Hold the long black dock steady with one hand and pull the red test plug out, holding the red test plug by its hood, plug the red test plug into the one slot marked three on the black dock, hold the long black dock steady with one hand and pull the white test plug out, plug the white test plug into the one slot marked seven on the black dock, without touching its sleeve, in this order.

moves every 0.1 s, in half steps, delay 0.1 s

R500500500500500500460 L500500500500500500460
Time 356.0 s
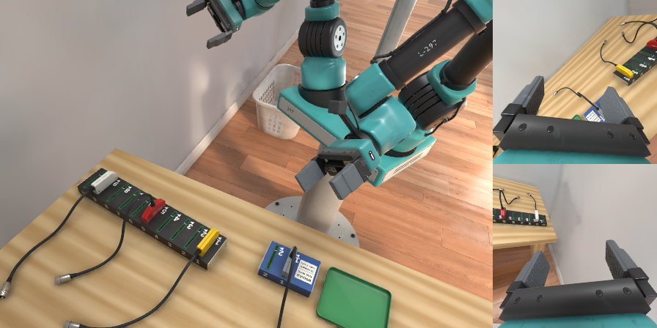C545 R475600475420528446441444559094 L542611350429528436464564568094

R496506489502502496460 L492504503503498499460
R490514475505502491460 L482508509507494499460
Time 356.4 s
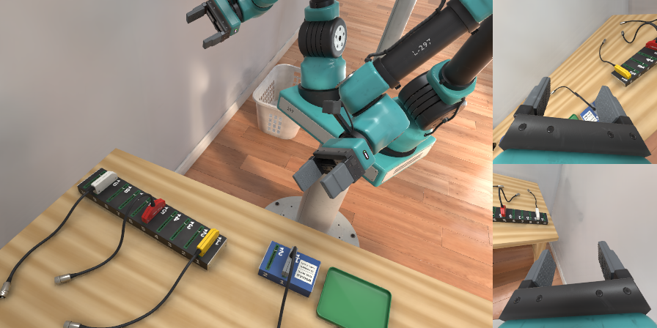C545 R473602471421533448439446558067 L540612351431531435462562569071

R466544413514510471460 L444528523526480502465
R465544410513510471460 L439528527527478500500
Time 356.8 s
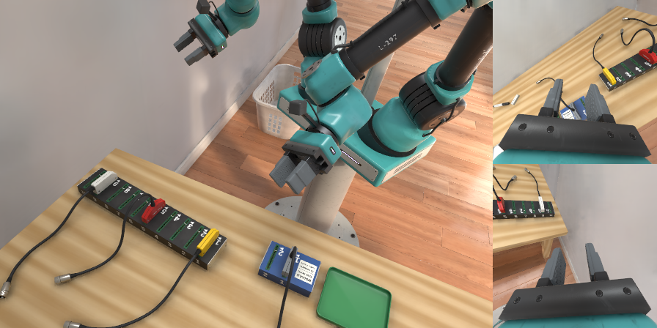C545 R465613450428556459433455558027 L525618357443545431449546573031

R466542409507506472500 L440528526526478502500
R464542408506506474500 L439528527527480500500
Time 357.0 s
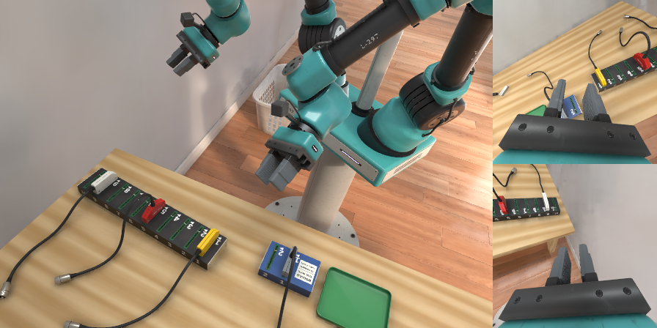C545 R461617439433564463430461559009 L519622360449551431442539572032

R466542409506506474500 L439526527527480500500
R465542410504504475500 L441528528526480502500
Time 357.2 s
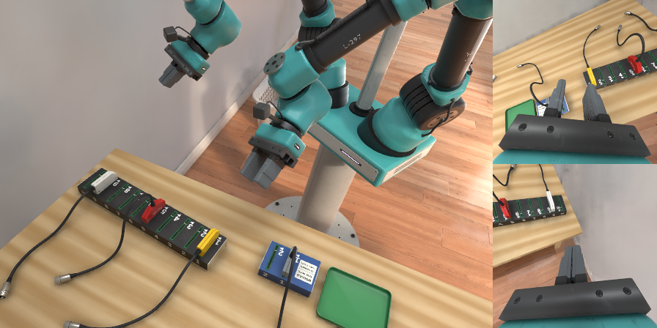C545 R457622429439572467428466560000 L512624363454558433437531571032

R465542410504504475500 L441528528526480502500
R465542410504504475500 L438528529527478500500
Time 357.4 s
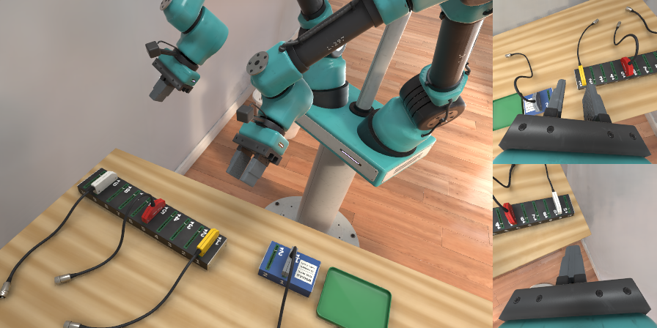C545 R453627419446578469426472561000 L505628367459564435431524568032

R466542409502502474500 L436528528527478500500
R465542410502502474500 L435530530526480502500
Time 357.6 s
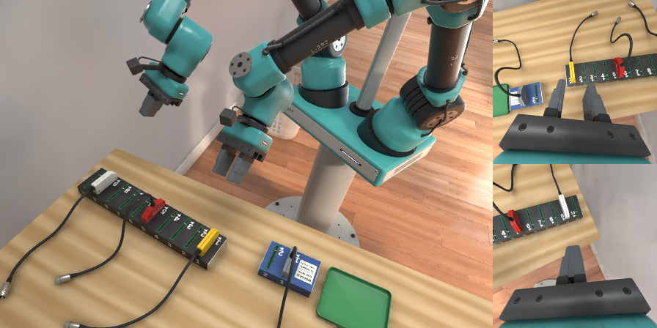C545 R451630411451582470424477561000 L500630369463569438426519565032

R465542410503500477500 L430532532529480501500
R467542411502498479500 L427534533529482501500
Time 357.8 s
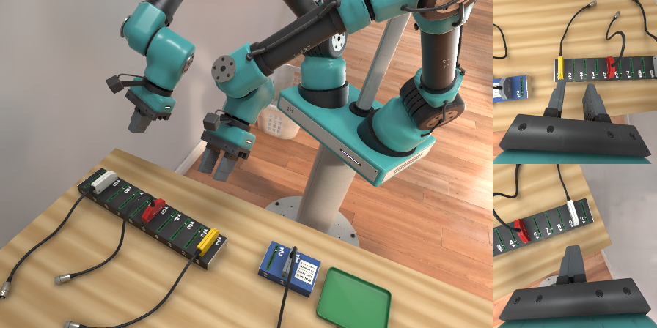C545 R446636399461588472423486562000 L491634374469577444420511559032

R465550410499498479500 L422542530525484499500
R467554416500498482500 L421548527521486499500
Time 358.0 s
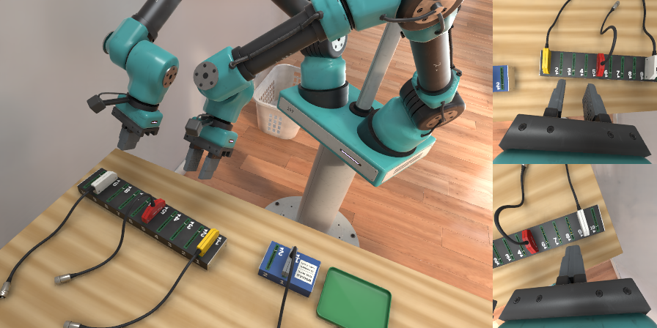C545 R443640391467590472421490561000 L484637377471581449417506556032

R467562423501498485500 L426558518519488498500
R472564436499498488500 L439562505514492498500
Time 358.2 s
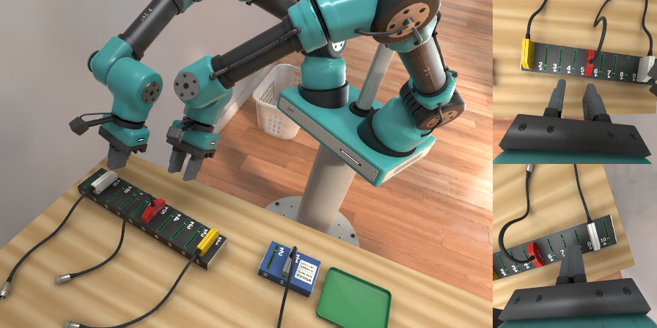C545 R439648380475593472420497560000 L473644380476586455414502551032

R478558455499498493500 L458556494509496500500
R486544475 L476540490504498500500
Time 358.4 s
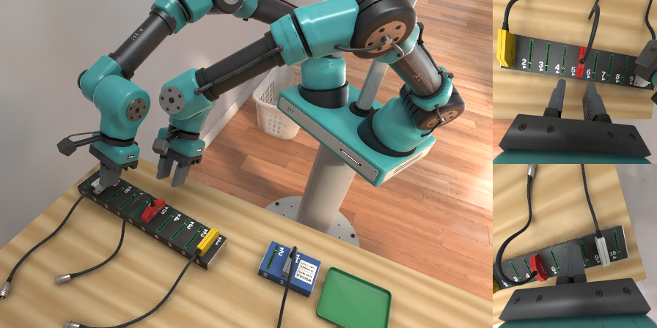C545 R436653375478593471420499560000 L469650380477588457413501549032

R492524489500500500500 L491520491
hold
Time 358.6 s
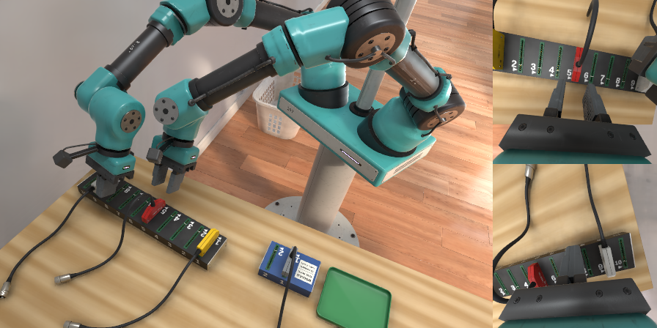C545 R435658373479593471420500560000 L467654379477588459413501549032

L501500498499500502500
hold
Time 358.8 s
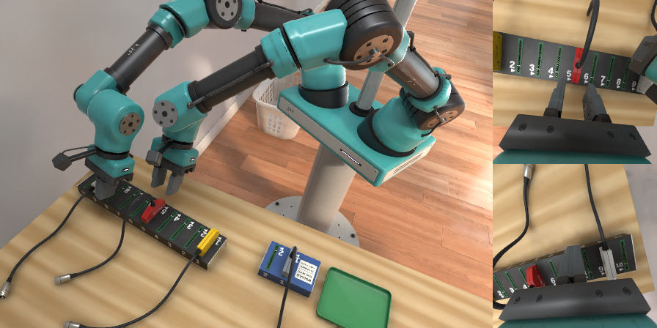C545 R435658373478593471420500560000 L467654379477588458413500549032

hold
R501514503 L499506497
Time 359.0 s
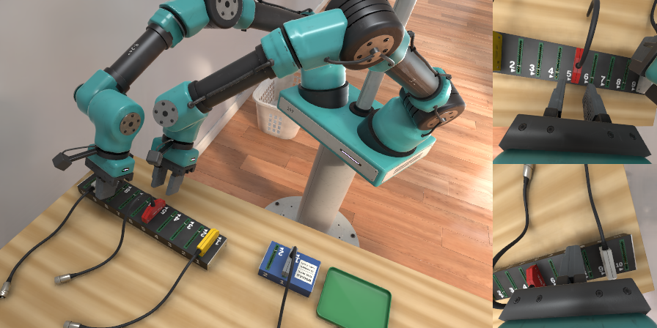C545 R435658373478593471420500560000 L467654379477588458413500549032

R503534504 L496514494
R503540504 L494522490
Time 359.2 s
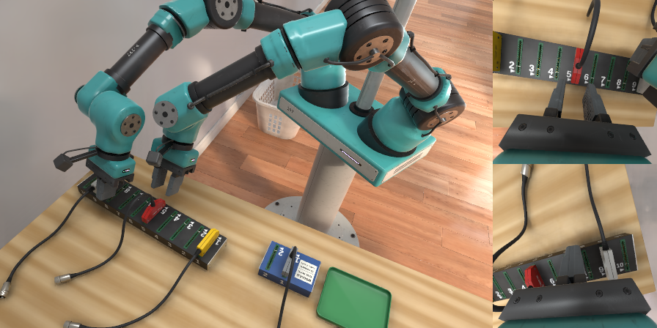C545 R435661373478593471420500560000 L467655378477588458413500549032

R504528502 L493524487
R502516501 L493526487
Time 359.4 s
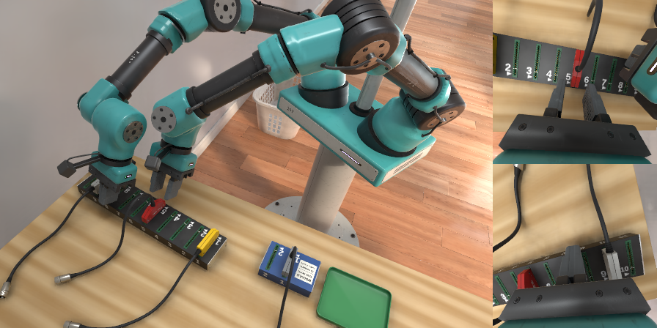C545 R436665373478593471420500560000 L466658377477588458413500549032

R500510500 L494522490
R500508500 L495516493
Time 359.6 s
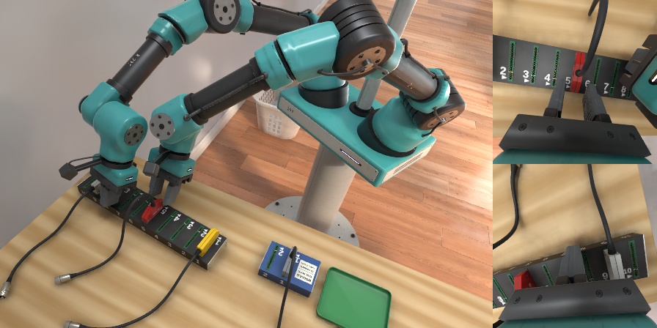C545 R436666373478593471420500560000 L465660375477588458413500549032

R500506500 L496514494
R500506500 L498510495
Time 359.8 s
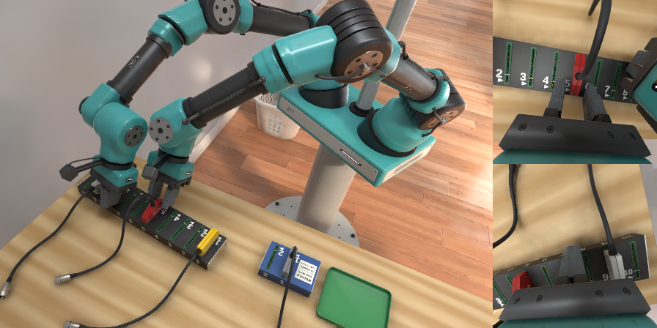C545 R436666373478593471420500560000 L465662375477588458413500549032

R500510500 L497506496500500500468
R500512500
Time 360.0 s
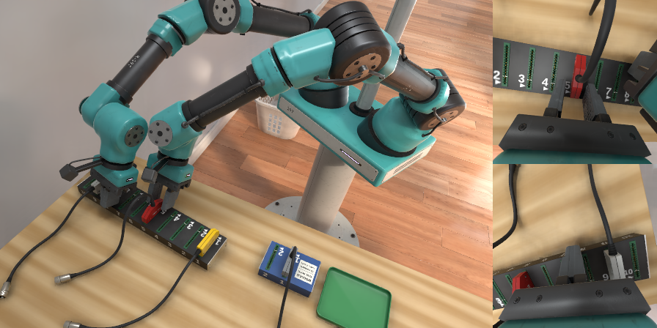C545 R436666373478593471420500560000 L464663374477588458413500549029

R500514500 L500502500
L500502500
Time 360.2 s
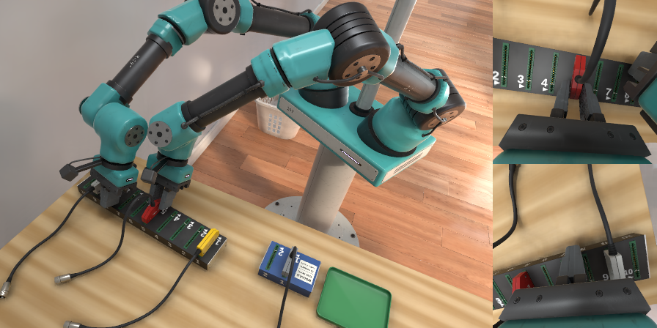C545 R436666373478593471420500560000 L464663374477588458413500549014

hold
hold
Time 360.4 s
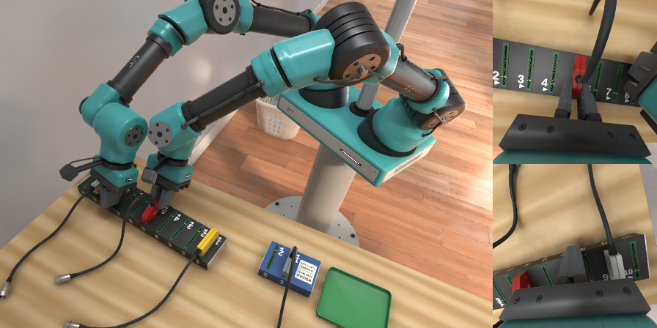C545 R436666373478593471420500560000 L464663374477588458413500549013

L500496500
L500490500
L500482500
L500476500
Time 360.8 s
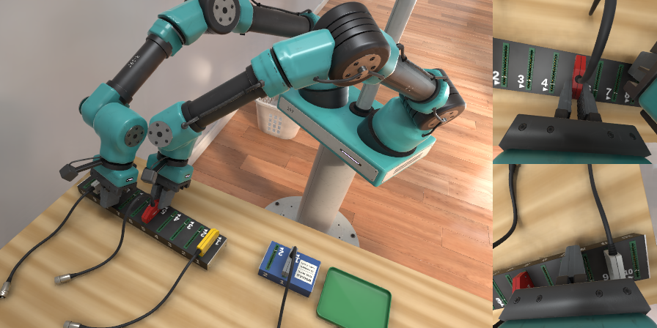C545 R436666373478593471420500560000 L464663374477588459413500549013

L500472500
L500472500
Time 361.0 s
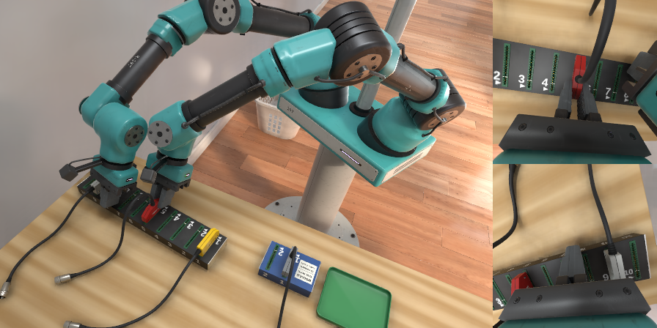C545 R436666373478593471420500560000 L464662374477588459413500549013

L500484500
hold
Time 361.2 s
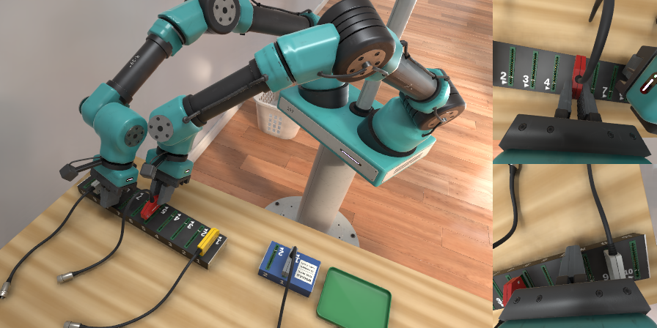C545 R436666373478593471420500560000 L464658374477588458413500549013

hold
L516502490
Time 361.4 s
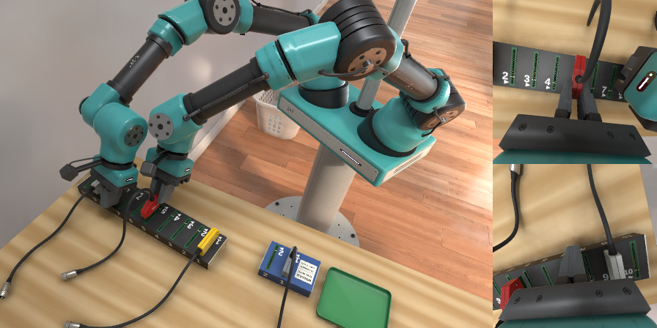C545 R436666373478593471420500560000 L464658374477588458413500549013

L537502481
L558502469
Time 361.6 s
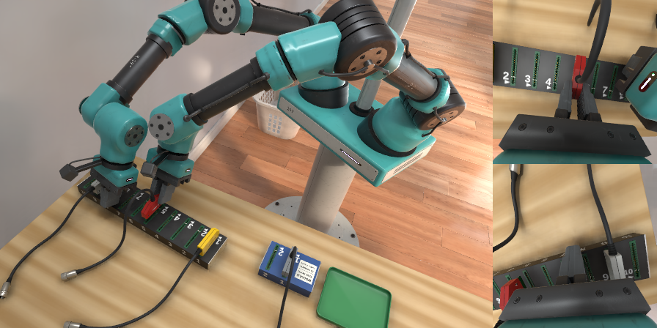C545 R436666373478593471420500560000 L467658373477588458413500549013

L573504463
L558502469
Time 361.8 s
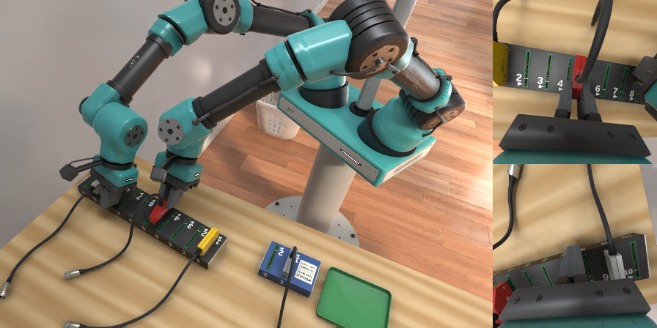C545 R436666373478593471420500560000 L472658370477588458413500549013

L537502481
L517502493
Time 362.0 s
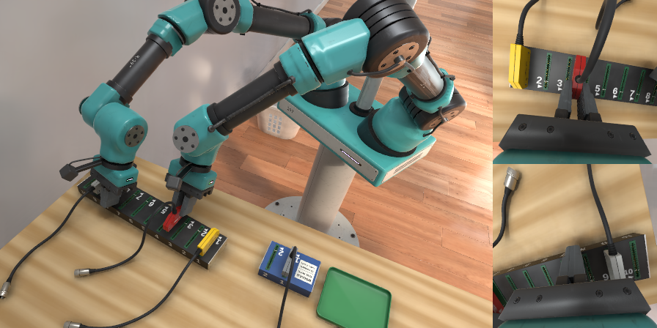C545 R436666373478593471420500560000 L480659366476588458413500549013

hold
hold
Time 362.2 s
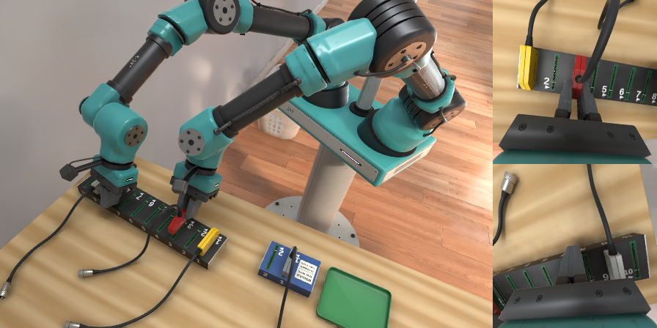C545 R436666373478593471420500560000 L481659366477588458413500549013

hold
L499504497
L499508497
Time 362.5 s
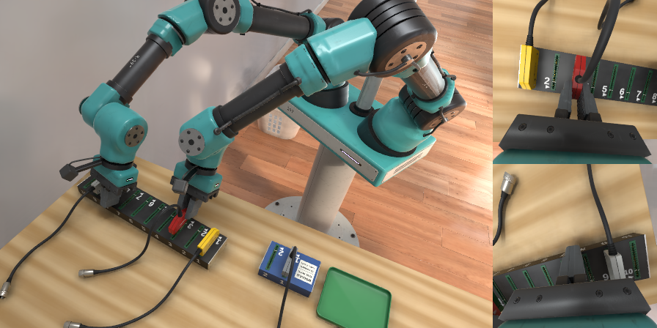C545 R436666373478593471420500560000 L481659366477588458413500549013

L500510500
L500510500
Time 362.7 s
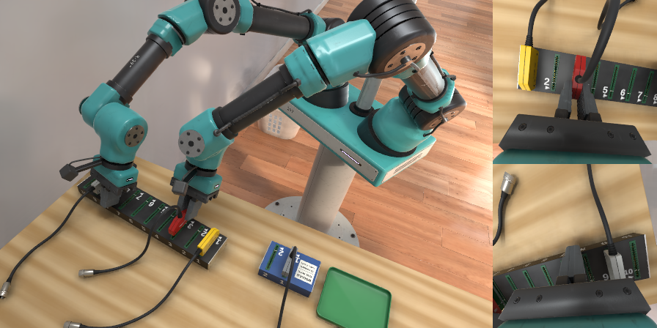C545 R436666373478593471420500560000 L481660365477588458413500549013

L500512500
L500514500
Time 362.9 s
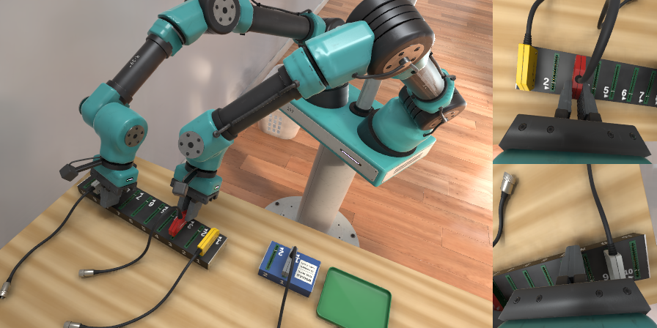C545 R436666373478593471420500560000 L481661365477588458413500549013

L500518500503500499500
L500522500
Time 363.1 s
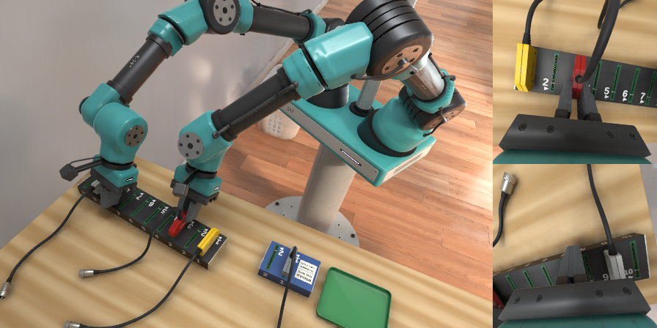C545 R436666373478593471420500560000 L481661365476587458412500548013

L500524500504500497500
L502526501
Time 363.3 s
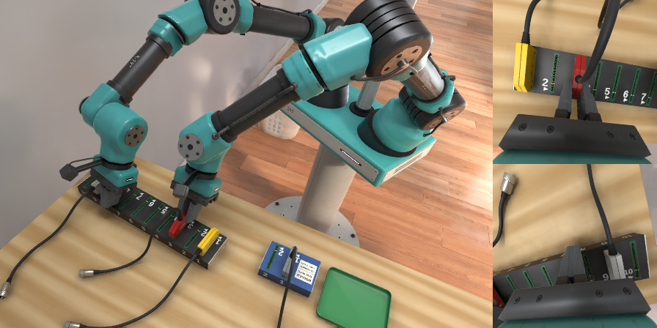C545 R436666373478593471420500560000 L481662365476588458412500548013

hold
L502520501504500497500
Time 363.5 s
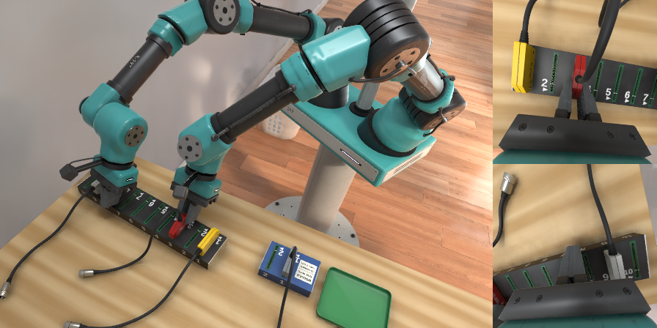C545 R436666373478593471420500560000 L481663365476588458412500548013

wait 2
L502510501
L500500500501500498500
L500498500
L500498500500500500500
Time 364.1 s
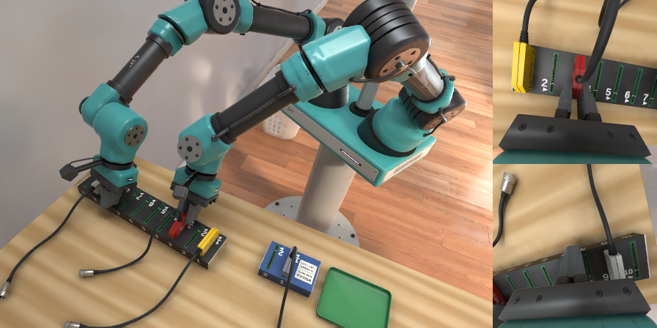C545 R436666373478593471420500560000 L481663365477588458412500548013

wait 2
L500500500500500500519
hold
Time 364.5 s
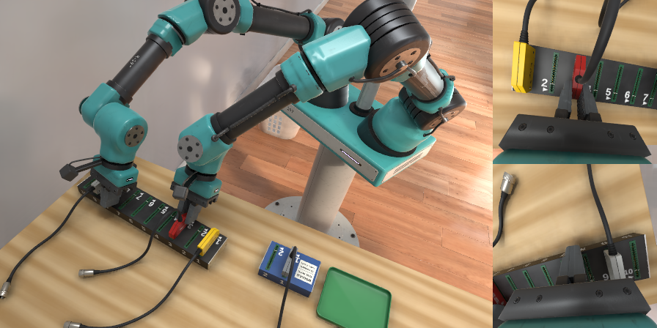C545 R436666373478593471420500560000 L481663365477588458412500548013

hold
hold
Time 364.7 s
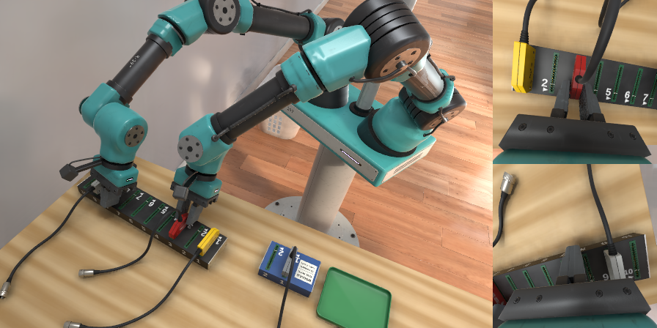C545 R436666373478593471420500560000 L481663365477588458412500548029

hold
hold
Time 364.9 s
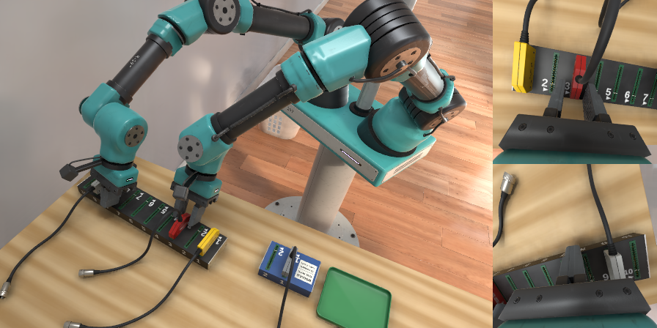C545 R436666373478593471420500560000 L481663365477588458412500548032

hold
R504500504501496498500 L504486509501506498500
R506484514504492497500 L504468518501514498500
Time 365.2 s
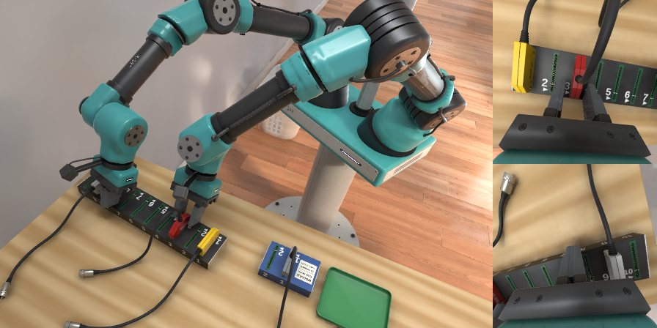C545 R436666374479594472419500559000 L482662366476588459413500550032

R501458534504488497500 L493448528501524498500
R493446553506486496500 L474444529501530498468
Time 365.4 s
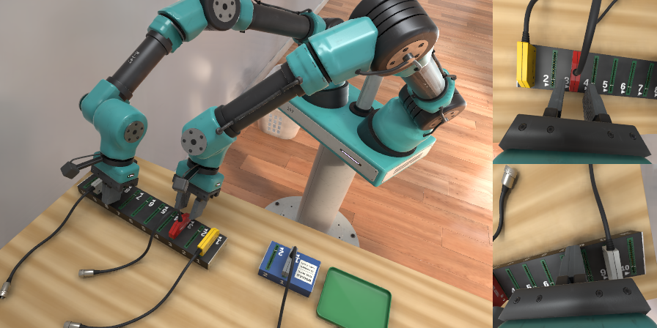C545 R436664376481594472417500556000 L482658368474588460416500555032

R483456565506488496500 L440470517500534500500
R475474566504490497532 L410506501499532502500
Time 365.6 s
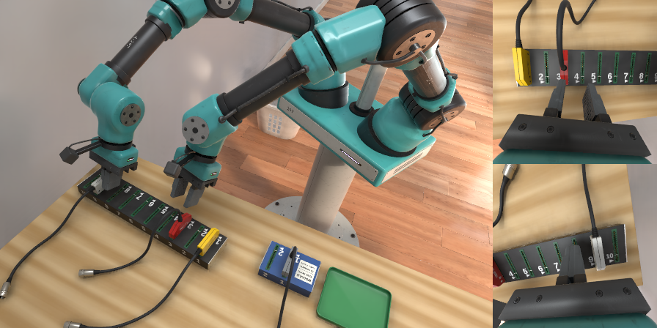C545 R435658382483595473415500552000 L477652371470588464424501565027

R476486553504494497500 L402524495499526502500
R487490529503496499500 L411522495501520503500
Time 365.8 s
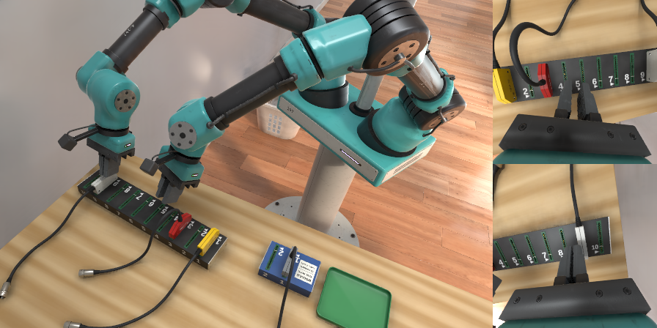C545 R432655391485596474413500549011 L464654371465588468433501575004

R495496515 L434518493501512503500
L460512495
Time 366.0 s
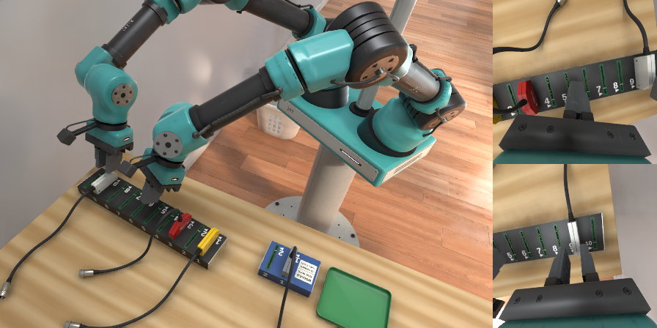C545 R431655392486596475412500548029 L456656370463588470437500578000

R500500500 L479506498499502502500
hold
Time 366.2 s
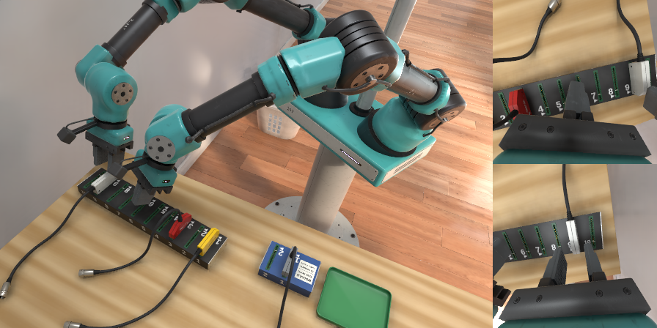C545 R431655392486596475412500548032 L454657370463588470438500578000

hold
hold
R498514495 L501518498
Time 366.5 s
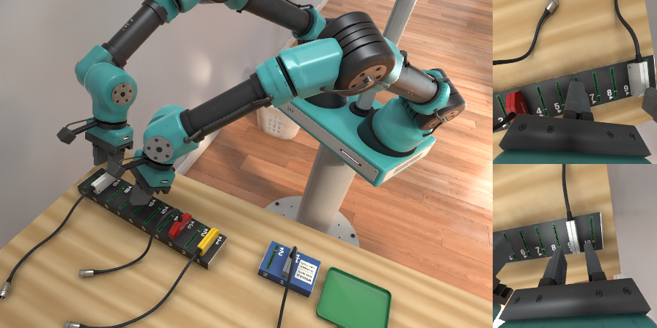C545 R431655392486596475412500548032 L454657370462588470438500578000

R496528491 L501534498
R496536491 L500532500
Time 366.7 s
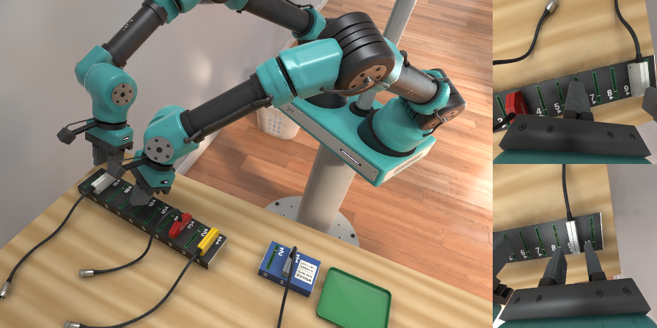C545 R431657392486596475412500548032 L454659370462588470438500578000

R496534491 L499518502
R495528493 L500512500
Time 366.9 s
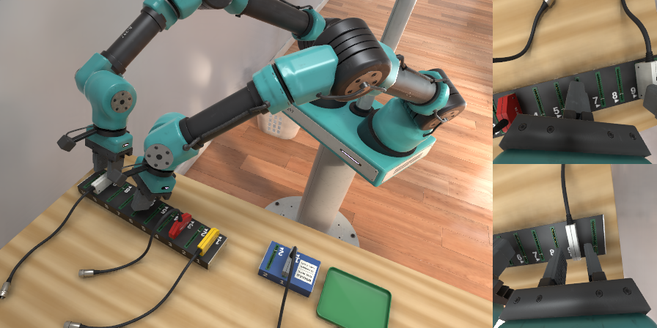C545 R431660391486596475412500548032 L454662370462588470438500578000

R496522494 L500510500
R497514496 L500506500
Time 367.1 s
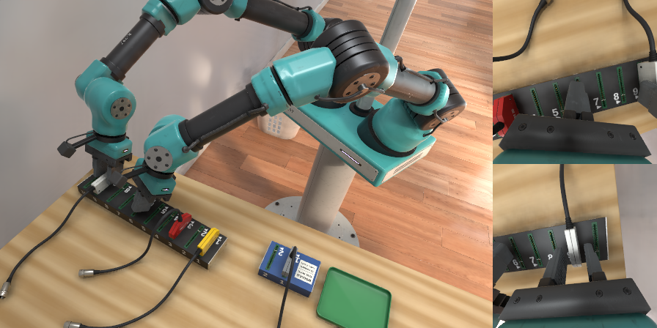C545 R430663390486596475412500548032 L454663370462588470438500578000

R499510497500500500468 L500506500
R498504499 L500510500
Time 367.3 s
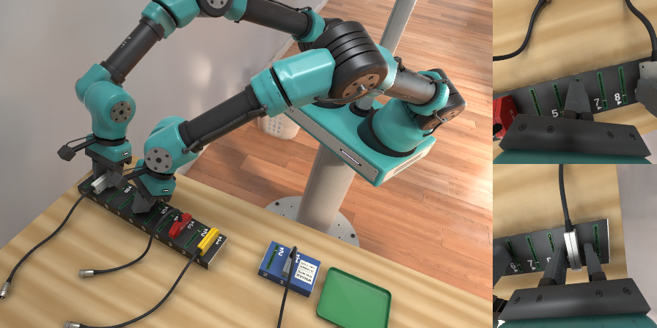C545 R430665390486596475412500548031 L454664370462588470438500578000

R500502500 L500514500
R500502500
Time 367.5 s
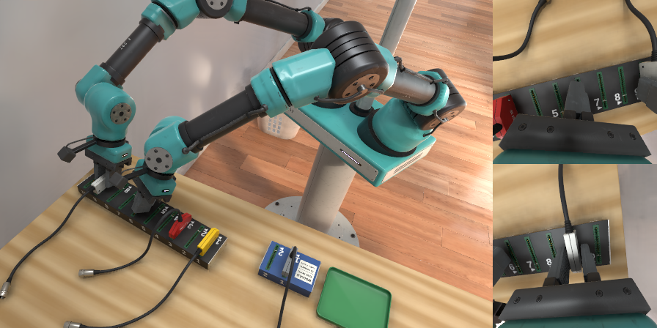C545 R430665389486596475412500548018 L454664370462588470438500578000

hold
hold
